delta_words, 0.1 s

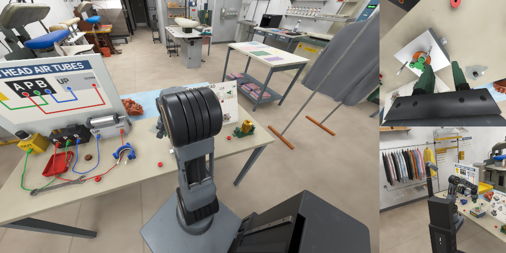R -106 512 459, 0 100 1, -100 0 5, 38. Base. Head -48 45. Camera 665, 0 71 70, 100 0 0

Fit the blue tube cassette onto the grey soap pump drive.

R left 55 up 1 near 5 ccw 8 close 6 B500500500 E501500
